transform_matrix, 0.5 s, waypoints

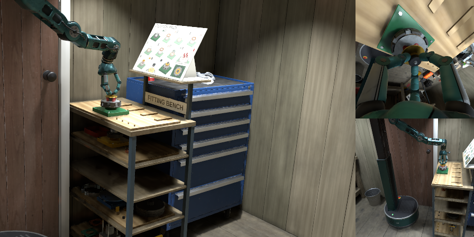R 610 -20 963, 0 -29 -96, 3 -96 29, 24, tips 0 -20 151, 17 10 151, -18 10 152. Base. Camera -873 -1739 1395, 74 63 -24, 66 -75 6
matrix: 1.000 0.026 0.003 0.610 0.026 -0.955 -0.295 -0.020 -0.005 0.295 -0.956 0.963; gripper: 0.024; thumb: 0.000 -0.020 0.151; index: 0.017 0.010 0.151; middle: -0.018 0.010 0.152
base: 0.000 0.000 0.000

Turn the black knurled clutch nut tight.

matrix: 0.463 -0.848 -0.258 0.611 -0.886 -0.443 -0.137 -0.021 0.002 0.292 -0.956 0.964; gripper: 0.009; thumb: 0.000 0.001 0.141; index: -0.008 -0.004 0.135; middle: 0.008 -0.004 0.135
